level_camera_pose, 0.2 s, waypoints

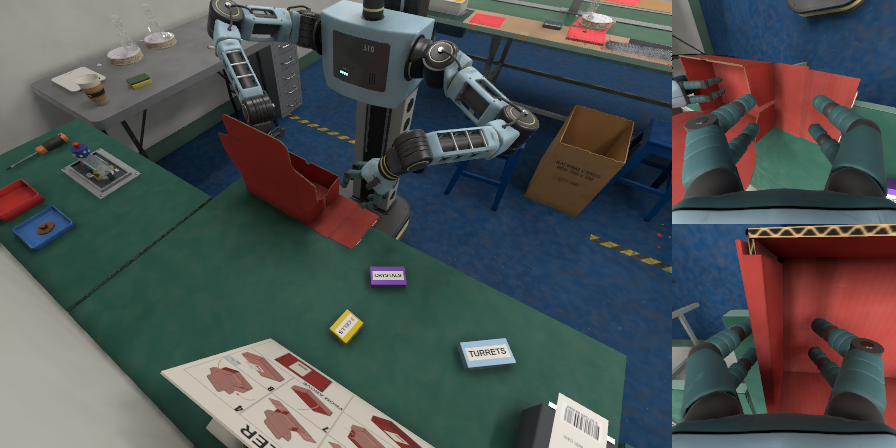R -227 662 741, -9 100 1, 81 8 -58, 57, tips 19 -37 131, 19 36 131, -19 37 131, -19 -37 131. L 55 586 584, -45 83 32, 68 55 -49, 58, tips 19 37 131, 19 -37 131, -19 -37 131, -19 37 131. Base. Camera 1489, -1 78 63, 100 1 0
R443666435491600501581508442057t500500500i500500500m500500500r500500500 L514647396455583532568555451058t500500500i500500500m500500500r500500500 B500500500

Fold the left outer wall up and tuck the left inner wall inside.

R442668432491599506581511442057 L527655394446576537563565458058t500499500r500499500
